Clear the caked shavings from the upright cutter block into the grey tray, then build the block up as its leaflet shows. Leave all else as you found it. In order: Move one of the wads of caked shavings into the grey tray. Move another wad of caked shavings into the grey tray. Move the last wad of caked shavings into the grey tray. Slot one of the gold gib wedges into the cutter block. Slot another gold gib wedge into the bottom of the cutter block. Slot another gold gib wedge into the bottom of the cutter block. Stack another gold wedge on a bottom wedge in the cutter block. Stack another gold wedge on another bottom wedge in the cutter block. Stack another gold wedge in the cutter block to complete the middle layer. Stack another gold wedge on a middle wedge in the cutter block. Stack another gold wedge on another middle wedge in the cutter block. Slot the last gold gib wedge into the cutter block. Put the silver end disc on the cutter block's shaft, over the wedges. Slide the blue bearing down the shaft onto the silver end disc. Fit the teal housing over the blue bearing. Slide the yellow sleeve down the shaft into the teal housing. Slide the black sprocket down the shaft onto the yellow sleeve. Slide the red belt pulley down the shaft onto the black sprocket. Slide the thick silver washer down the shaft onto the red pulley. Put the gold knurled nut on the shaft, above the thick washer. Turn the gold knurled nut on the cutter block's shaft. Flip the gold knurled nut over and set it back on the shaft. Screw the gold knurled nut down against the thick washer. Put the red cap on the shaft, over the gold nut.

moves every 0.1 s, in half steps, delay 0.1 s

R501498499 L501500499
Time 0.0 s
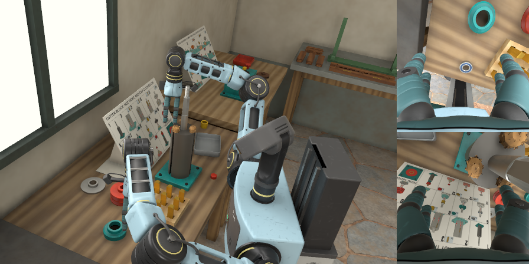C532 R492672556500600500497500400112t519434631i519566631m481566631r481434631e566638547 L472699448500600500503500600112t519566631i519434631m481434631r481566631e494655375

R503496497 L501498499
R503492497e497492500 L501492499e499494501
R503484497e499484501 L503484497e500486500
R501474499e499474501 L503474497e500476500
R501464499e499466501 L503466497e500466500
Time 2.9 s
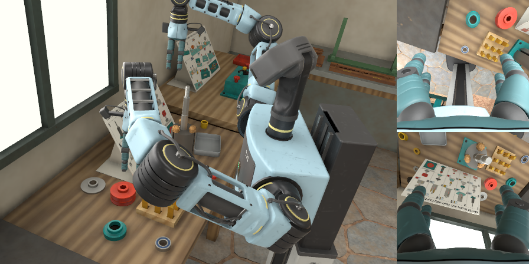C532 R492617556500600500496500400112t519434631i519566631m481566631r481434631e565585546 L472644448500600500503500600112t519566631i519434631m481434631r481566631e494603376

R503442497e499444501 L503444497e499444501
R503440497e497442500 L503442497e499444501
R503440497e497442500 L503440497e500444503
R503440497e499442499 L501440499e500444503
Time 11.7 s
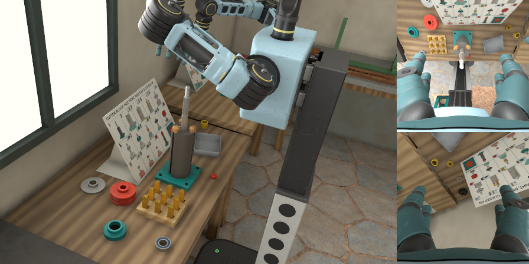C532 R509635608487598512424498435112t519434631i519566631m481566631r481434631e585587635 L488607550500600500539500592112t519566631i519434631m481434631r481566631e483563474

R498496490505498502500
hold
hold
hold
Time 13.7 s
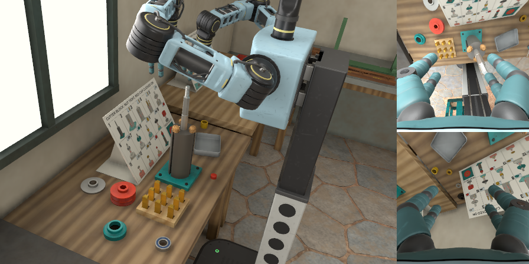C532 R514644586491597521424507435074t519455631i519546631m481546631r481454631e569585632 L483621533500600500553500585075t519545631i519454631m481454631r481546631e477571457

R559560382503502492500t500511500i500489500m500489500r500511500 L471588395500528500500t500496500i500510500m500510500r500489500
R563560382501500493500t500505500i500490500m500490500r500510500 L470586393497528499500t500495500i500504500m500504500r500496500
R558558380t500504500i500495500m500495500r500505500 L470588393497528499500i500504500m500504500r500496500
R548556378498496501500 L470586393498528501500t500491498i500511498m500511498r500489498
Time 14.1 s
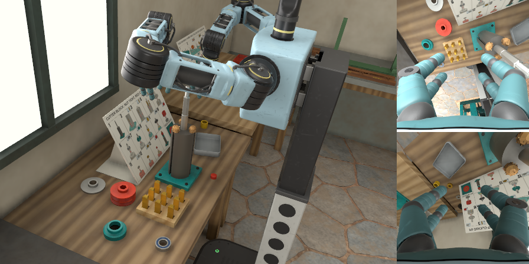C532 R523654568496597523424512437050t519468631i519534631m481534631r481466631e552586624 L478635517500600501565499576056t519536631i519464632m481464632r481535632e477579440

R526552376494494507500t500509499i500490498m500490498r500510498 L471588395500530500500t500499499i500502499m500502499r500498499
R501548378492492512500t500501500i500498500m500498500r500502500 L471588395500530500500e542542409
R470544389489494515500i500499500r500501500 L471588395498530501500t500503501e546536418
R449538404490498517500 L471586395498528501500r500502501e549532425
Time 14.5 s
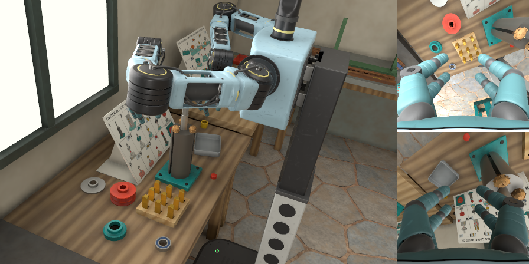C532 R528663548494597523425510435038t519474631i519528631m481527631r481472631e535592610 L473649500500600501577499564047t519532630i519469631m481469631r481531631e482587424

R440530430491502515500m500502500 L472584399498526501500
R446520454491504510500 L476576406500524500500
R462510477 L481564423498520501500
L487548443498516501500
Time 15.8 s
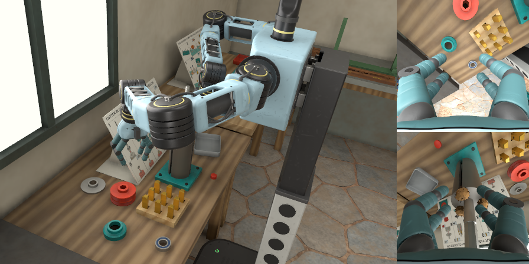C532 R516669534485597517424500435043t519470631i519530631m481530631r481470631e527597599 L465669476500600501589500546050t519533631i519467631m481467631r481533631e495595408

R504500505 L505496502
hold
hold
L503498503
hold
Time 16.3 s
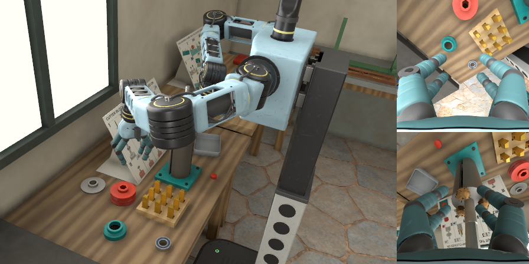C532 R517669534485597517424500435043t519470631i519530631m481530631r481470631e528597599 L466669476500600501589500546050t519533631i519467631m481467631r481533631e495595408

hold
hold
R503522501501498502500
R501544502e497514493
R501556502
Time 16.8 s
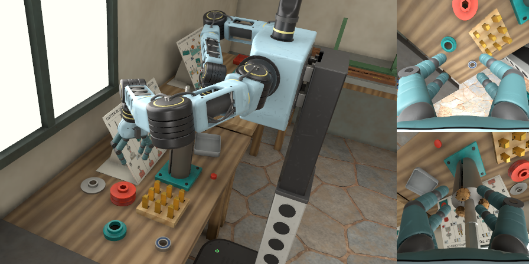C532 R516670534485597517424500435043t519470631i519530631m481530631r481470631e528597599 L466669476500600501589500546050t519533631i519467631m481467631r481533631e495595408

R503550501
R503532501
R503516503
hold
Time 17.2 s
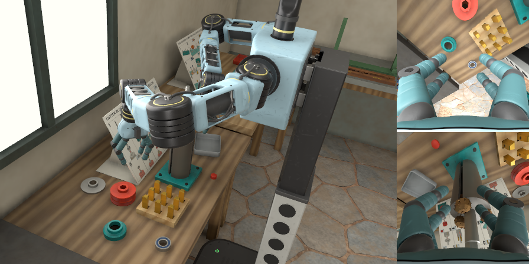C532 R516678534485597517425500434043t519470631i519530631m481530631r481470631e527601598 L466669476500600501589500546050t519533631i519467631m481467631r481533631e495594408

hold
R503500501
hold
Rt500503500i500497500m500493500r500509500
Rm500489501r500512500
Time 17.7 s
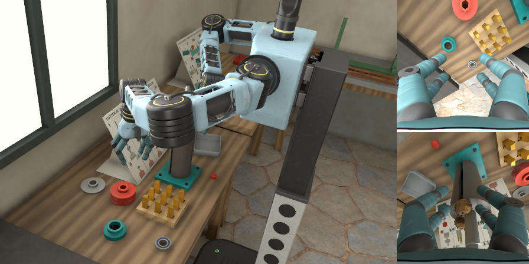C532 R516678535485597517425500434043t519470631i519530631m481530631r481470631e527601598 L466669476500600501589500546050t519533631i519467631m481467631r481533631e495594408

Rm500483496r500517496
Rm500483495r500517495
Rm500483494r500517494
Rm500483494r500517494
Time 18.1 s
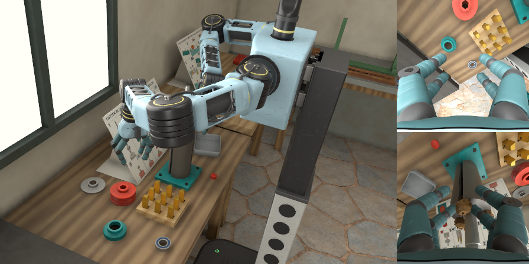C532 R516678534485597517425500434038t519473631i519527631m481520630r481481630e527601598 L466669476500600501589500546050t519533631i519467631m481467631r481533631e495594408

hold
Rr500516494
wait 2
R503476501
R505454502
R514446507500502500500
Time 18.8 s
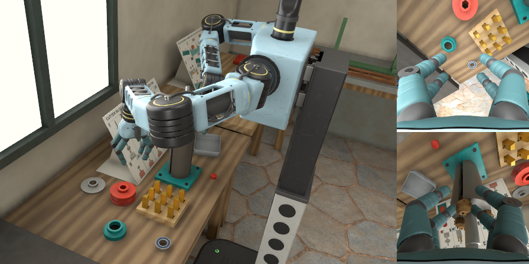C532 R516678535485597517425500434038t519473631i519527631m481519630r481482630e527601598 L466669476500600501589500546050t519533631i519467631m481467631r481533631e495594408

R526456515499508498500
R546480533497518497500
R564502553497528497500
R574530577494538496500
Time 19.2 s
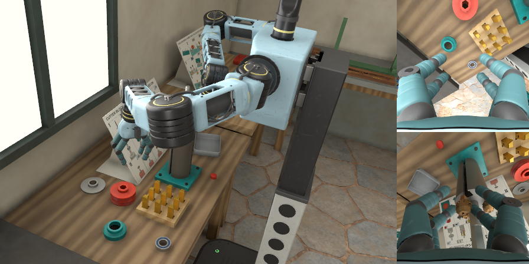C532 R519670536486598517422500437038t519473631i519527631m481519630r481482630e529598601 L466669476500600501589500546050t519533631i519467631m481467631r481533631e495594408

R573550595491544495500e576520592
R560568607489548494500e596522598
R548578612488550492500e611520598
R536584615489550494500e620520588
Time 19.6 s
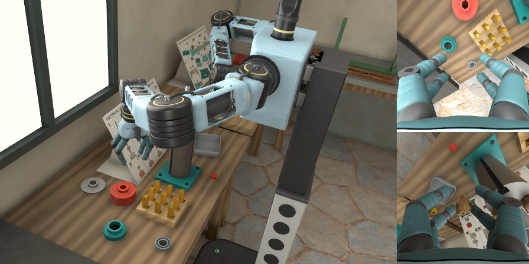C532 R530677550491599515411499455038t519473631i519527631m481519630r481482630e539600615 L466669476500600501589500546050t519533631i519467631m481467631r481533631e495594408

R528586616489550494500
R522586619488550497500
R519586618486548497500e639526552
R520586620487548499500
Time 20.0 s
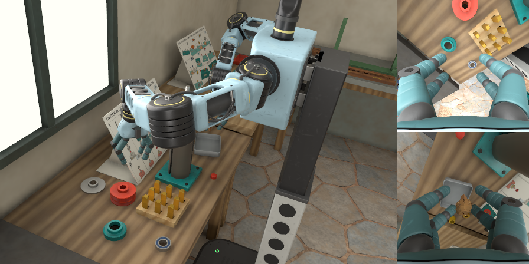C532 R534691568498600509402500482038t519473631i519527631m481519630r481482630e559604628 L466669476500600501589500546050t519533631i519467631m481467631r481533631e495594408

R520586620487548501500
R520588620490548502500e602516515
R520586615490548502500
R518582599490540502500
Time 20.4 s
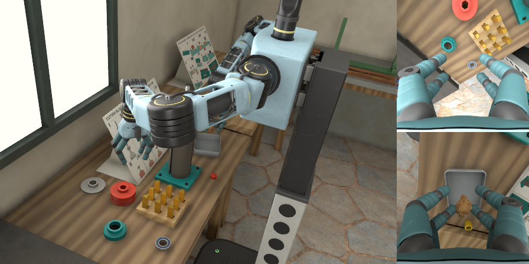C532 R537705586500600502400500508038t519473631i519527631m481519630r481482630e578607633 L466669476500600501589500546050t519533631i519467631m481467631r481533631e495594408

R514576579493532503500
R510576550494520502500
R506574526
R504564509
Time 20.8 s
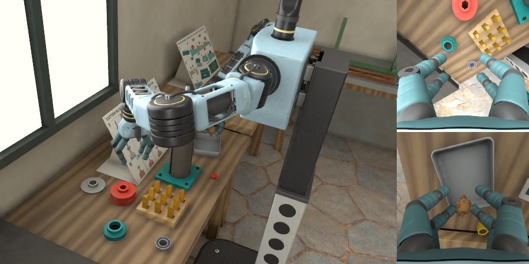C532 R539718600500600496404501527038t519473631i519527631m481519630r481482630e585610633 L466669476500600500589500546050t519533631i519467631m481467631r481533631e495594408

R501548502
R502528499
hold
hold
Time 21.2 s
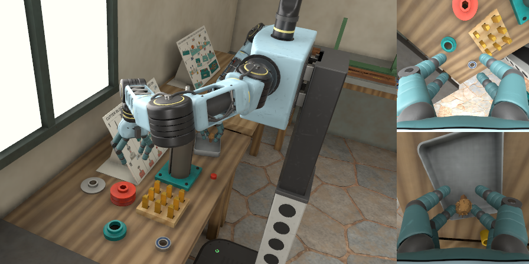C532 R539727601500600496404501529038t519473631i519527631m481519630r481482630e581614632 L466669476500600500589500546050t519533631i519467631m481467631r481533631e495594408

hold
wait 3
R499500498
hold
hold
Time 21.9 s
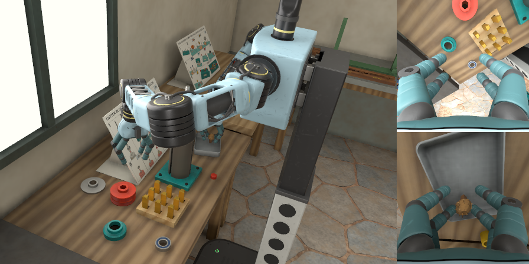C532 R539727601499600496404500529038t519473631i519527631m481519630r481482630e581614632 L466669476500600500589500546050t519533631i519467631m481467631r481533631e495594408

hold
Rm500487496r500512496
Rm500496499r500504499
Rt500499500i500501500m500501500r500499500
R502494499t500496500i500504500m500503500r500497500
R499474498m500504500r500496500
R496452495502502499500i500503500
R482436488502506499500t500499500i500501500m500506500r500493500
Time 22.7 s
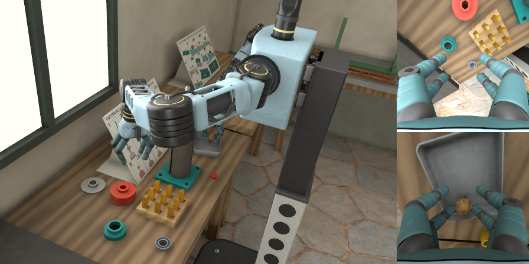C532 R539726601499600496404500529043t519470631i519529631m481522631r481479631e581614632 L466669476500600500589500546050t519533631i519467631m481467631r481533631e495594408

R462428477504510498500m500506500r500493500
R440424465505514496500e461480501
R420418455506518493500r500496500
R409416449508522492500
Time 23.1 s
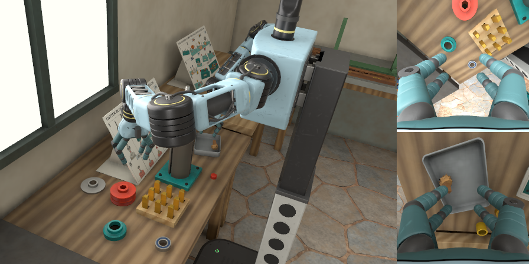C532 R534716598500600498406501533045t519469631i519530631m481528631r481472631e582610633 L466669476500600500589500546050t519533631i519467631m481467631r481533631e495594408

R404414447508524492500
R402414444508524492500
R403416441506524493500m500501501
R402418437506522493500
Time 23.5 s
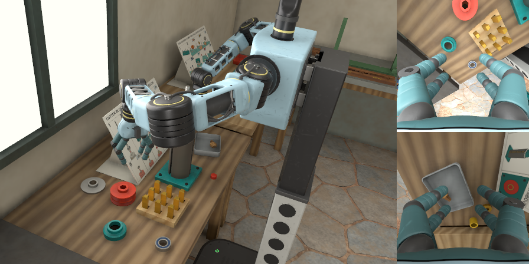C532 R519702591504600502411503545045t519469631i519530631m481529631r481470631e569609631 L466669476500600500589500546050t519533631i519467631m481467631r481533631e495594408

R403420435506524493500e398484454
R403422430508524492500e393482443
R405424425508524492500e397478437
R411428418508524492500
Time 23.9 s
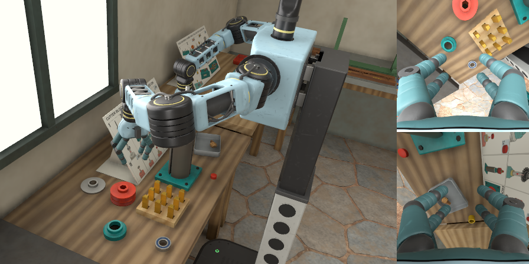C532 R504690581509600504417505556045t519469631i519530631m481530632r481470631e553606624 L466669476500600500589500546050t519533631i519467631m481467631r481533631e495594408

R417430411508526492500
R428434402508526492500
R438436394508526494500
R459444383508526494500
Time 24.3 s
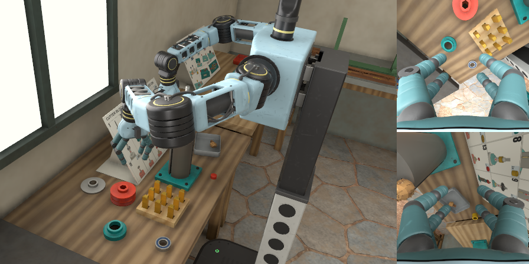C532 R490679567514599507426506567045t519469631i519530631m481530632r481470631e538604612 L466669476500600500589500546050t519533631i519467631m481467631r481533631e495595408

R483452377509524496500e437488403
R512464375510520498500e454488417
R537476382509514501500e463488429
R552488402507510501500e476496447
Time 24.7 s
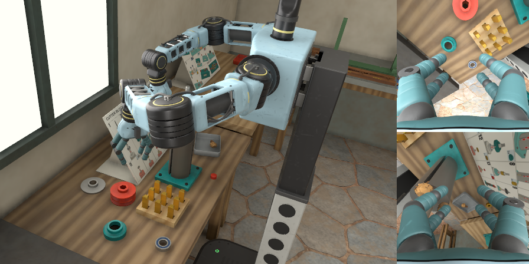C532 R485671548519598510436504577045t519469631i519530631m481530632r481470631e527602597 L466669476500600500589500546050t519533631i519467631m481467631r481533631e495594408

R556502426505506502500
R543522453
R528540473501500502500
R514548487
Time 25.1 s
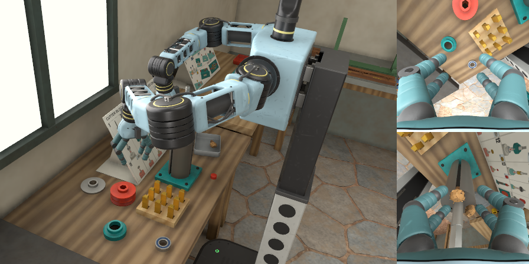C532 R492670535518597513440501580045t519469631i519530631m481530632r481470631e524602590 L466669476500600501589500546050t519533631i519467631m481467631r481533631e495595408

R507544495
R504530500
hold
hold
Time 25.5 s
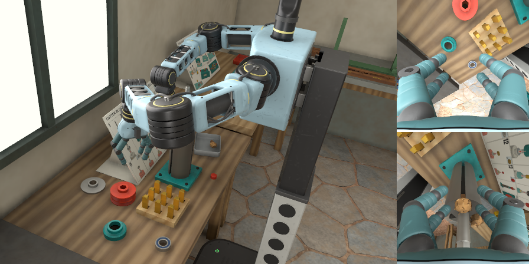C532 R493677533518597513440500580045t519469631i519530631m481530632r481470631e524606589 L466669476500600501589500546050t519533631i519467631m481467631r481533631e495595408

hold
R503500501
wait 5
R503498503
hold
hold
hold
Rt500504500i500497500m500492500r500509501
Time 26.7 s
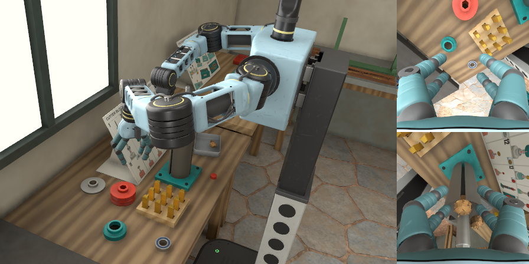C532 R494678533518598513440500580045t519469631i519530631m481530632r481470631e524606589 L466669476500600501589500546050t519533631i519467631m481467631r481533631e495595408

Rm500488500r500511500
Rt500503500m500483496r500517496
Rm500483495r500517495
Rm500483494r500517494
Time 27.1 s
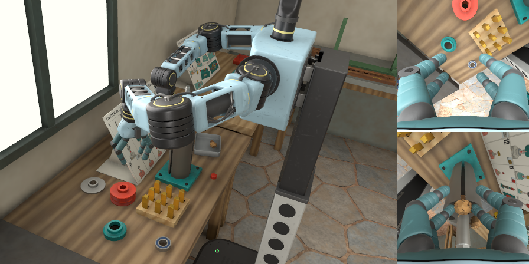C532 R494678533518598513440500580039t519473631i519528631m481521631r481479630e524606589 L466669476500600501589500546050t519533631i519467631m481467631r481533631e495595408

Rm500483494
hold
Rr500516494
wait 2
R504476500
R503454501
R495446509500496500500
R482454519499490498500
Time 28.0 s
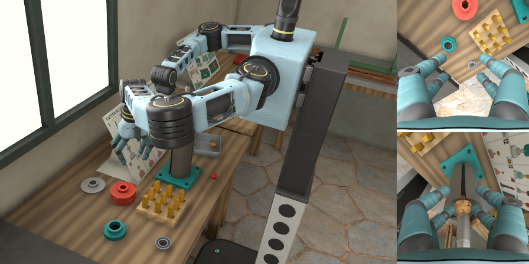C532 R494675533518598513439500580039t519473631i519528631m481520631r481480630e524605589 L466669476500600501589500546050t519533631i519467631m481467631r481533631e495595408

R463472540497478497500
R446488562494466496500
R446506588492450497500e513494531
R457518609491436499500e524494553
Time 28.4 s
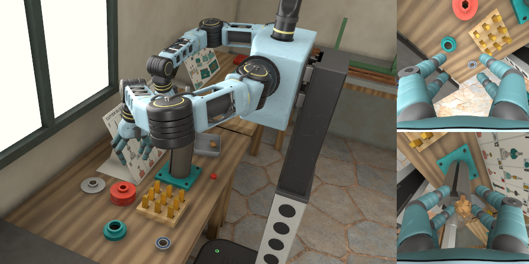C532 R489670538518598513432502573039t519473631i519528631m481520631r481480630e524602591 L466669476500600501589500546050t519533631i519467631m481467631r481533631e495595408

R487532623490424502500e539494577
R514544626489416505500
R546554619487414505500
R570560609488416503500
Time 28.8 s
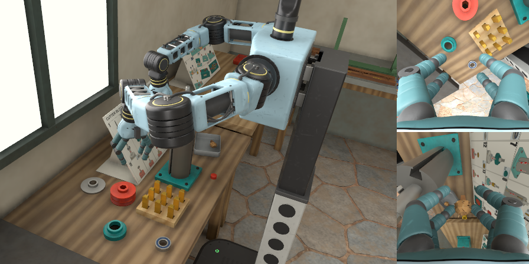C532 R484674556512598514410505543039t519473631i519528631m481520631r481480630e530602602 L466669476500600501589500546050t519533631i519467631m481467631r481533631e495594408

R590566594488420503500
R600568583490424502500
R608570571490426502500e598508578
R614572565489428500500e594506564
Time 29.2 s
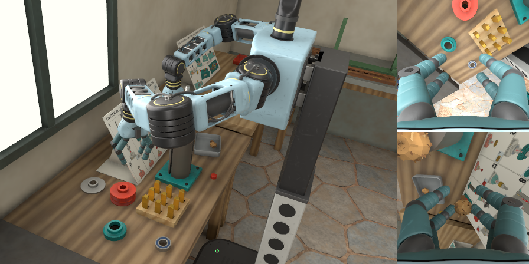C532 R495684572504599511400504499039t519473631i519528631m481520631r481480630e543604618 L466669476500600501589500546050t519533631i519467631m481467631r481533631e495594408

R614572560489430500500
R615574556488432498500
R615576556490432498500
R615578551490430496500
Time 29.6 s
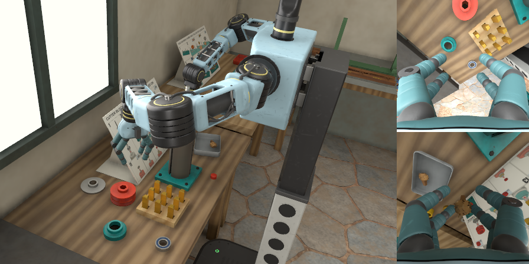C532 R513696582500600506408502460039t519473631i519527631m481520631r481480630e559605628 L466669476500600501589500546050t519533631i519467631m481467631r481533631e495594408

R613580552490430496500e593520524
R608578550491432495500e589524516
R595576545491442495500e575530507
R576572535494454496500
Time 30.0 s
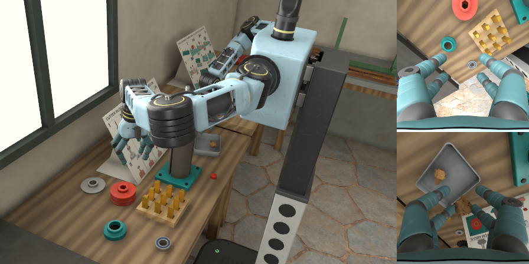C532 R528707589501600501427501432039t519473631i519527631m481520631r481480630e574608632 L466669476500600501589500546050t519533631i519467631m481467631r481533631e495595408

R549574523497470497500
R526572511
R512562503
R504548500
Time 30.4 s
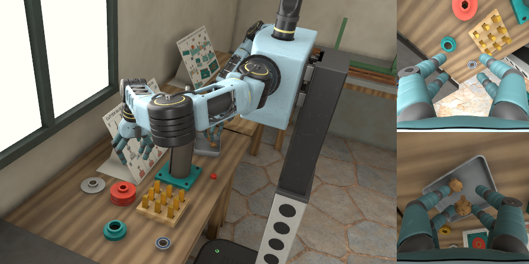C532 R540721595503600498446500416039t519473631i519527631m481520631r481480630e579612632 L466669476500600500589500546050t519533631i519467631m481467631r481533631e495594408

R504528498
hold
R502504499
hold
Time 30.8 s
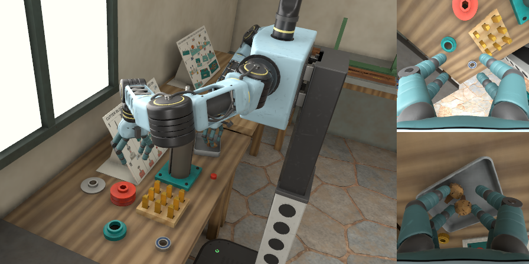C532 R540727595503600498447500415039t519473631i519527631m481520631r481480630e577616631 L466669476500600500589500546050t519533631i519467631m481467631r481533631e495594408

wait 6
Rm500491498r500508498
Rm500501500r500501500
Rt500498500i500502500m500502500r500498500
R501496497t500495500i500505500m500504500r500496500
R499474498500498500500t500497500i500503500
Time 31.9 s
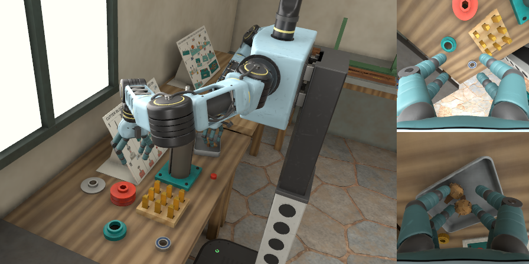C532 R540727595503600498447500415039t519473631i519528631m481522631r481479631e577616631 L466669476500600500589500546050t519533631i519467631m481467631r481533631e495594408

R498448494501494502500r500497500
R487428484502478504500m500506500r500494500
R475418467502458506500
R459408450504434509500
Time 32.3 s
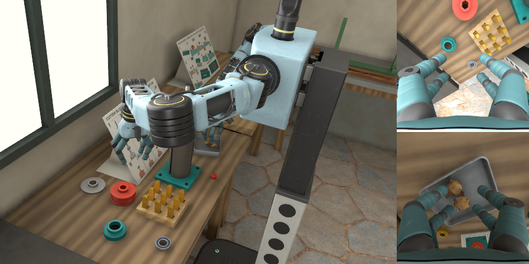C532 R539721594502600498450500414045t519469631i519530631m481525631r481475631e579613632 L466669476500600500589500546050t519533631i519467631m481467631r481533631e495594408

R447400436503416512500e461464501
R438396426504404514500r500498501
R434394421502400514500
R434394421499398513500
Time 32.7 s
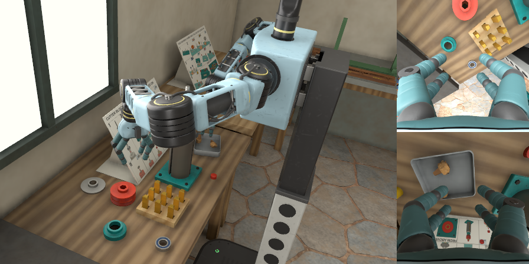C532 R531706585497600500487499401045t519470631i519530631m481530631r481471631e575608633 L466669476500600500589500546050t519533631i519467631m481467631r481533631e495594408

R434392421497398514500
R435392423495396513500
R435392423493396514500e443446483
R433396424490394513500e442444481
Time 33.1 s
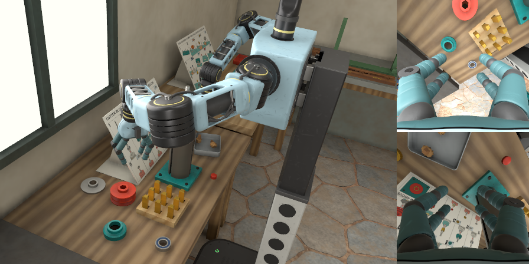C532 R521689573490599495541500409045t519470631i519530631m481530631r481470631e566601631 L466669476500600500589500546050t519533631i519467631m481467631r481533631e495594408

R433402424488396512500
R441422432489406509500
R451448440490422507500
R467486458491446504500
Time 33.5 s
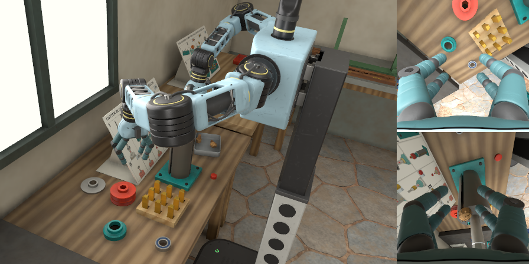C532 R510674561490598484584500445045t519470631i519530631m481530631r481470631e557593628 L466669476500600500589500546050t519533631i519467631m481467631r481533631e495594408

R480520474494468502500
R493540488
R500544496
R503532501
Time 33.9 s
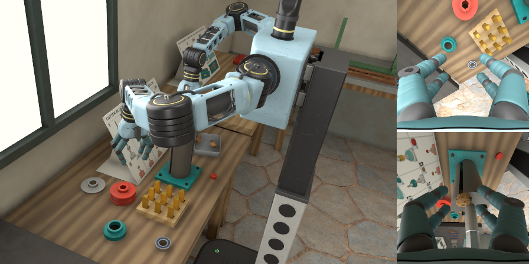C532 R505674555493598479594499467045t519470631i519530631m481530631r481470631e552594625 L466669476500600500589500546050t519533631i519467631m481467631r481533631e495594408

hold
R503506501
hold
hold
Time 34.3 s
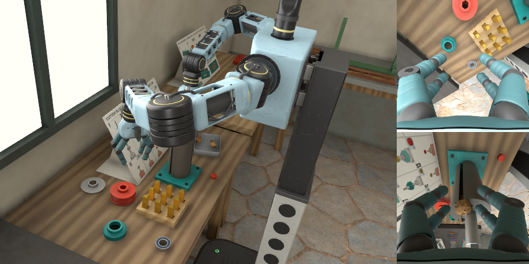C532 R505678555493597479595500468045t519470631i519530631m481530631r481470631e551596624 L466669476500600501589500546050t519533631i519467631m481467631r481533631e495594408

Rt500504500i500496500m500493500r500508500
Rm500489500r500512500
Rt500503500i500497500m500483496r500517496
Rm500483495r500517495
Rm500483494r500517494
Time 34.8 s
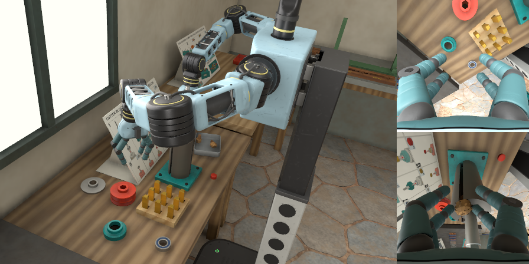C532 R505678555493597479595500467038t519473631i519528631m481521631r481479631e551596624 L466669476500600501589500546050t519533631i519467631m481467631r481533631e495594408

Rm500483494r500517494
hold
hold
hold
R503476501
